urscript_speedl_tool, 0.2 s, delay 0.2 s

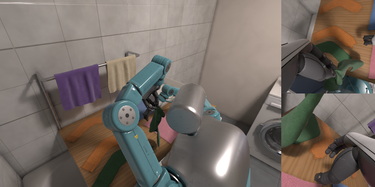R 67 640 736, -15 99 -8, -87 -17 -47, 55, tips 15 12 124, 21 82 125, 4 82 125. L 68 415 571, 42 91 3, 90 -42 5, 0, tips 14 -37 125, 21 -49 125, 4 -49 125. Base. Camera 762, -1 51 86, 100 1 0

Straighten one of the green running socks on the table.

speedl(in_tool([0.000, 0.000, 0.000, 0.00, 0.00, 0.00]), a=5) # right
rq_move(108) # right
set_thumb([0.000, 0.000, 0.000]) # right
set_index([0.000, 0.000, 0.000]) # right
set_middle([0.000, 0.000, 0.000]) # right
speedl(in_tool([-0.009, -0.073, -0.010, 0.01, -0.04, 0.07]), a=5) # left
rq_move(255) # left
set_thumb([0.000, 0.000, 0.000]) # left
set_index([0.000, 0.000, 0.000]) # left
set_middle([0.000, 0.000, 0.000]) # left
set_base([0.000, 0.000, 0.00])
